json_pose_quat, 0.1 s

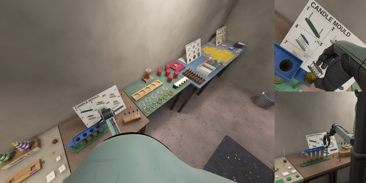R 524 206 170, 0 0 -100, 88 47 0, 35, tips 14 32 148, 31 86 151, 8 86 150, -13 48 79. Base. Camera 106 -14 999, 62 -11 -78, -17 -99 0
{"arm": {"position": [0.524, 0.206, 0.170], "rotation": [0.000, 0.516, 0.857, 0.003], "gripper": 0.035, "thumb": [0.014, 0.032, 0.148], "index": [0.031, 0.086, 0.151], "middle": [0.008, 0.086, 0.150], "ring": [-0.013, 0.048, 0.079]}, "base": [0.000, 0.000, 0.000]}

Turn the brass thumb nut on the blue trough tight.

{"arm": {"position": [0.503, 0.206, 0.169], "rotation": [0.000, 0.515, 0.857, 0.001], "gripper": 0.044, "thumb": [0.016, 0.022, 0.149], "ring": [-0.013, 0.048, 0.080]}}
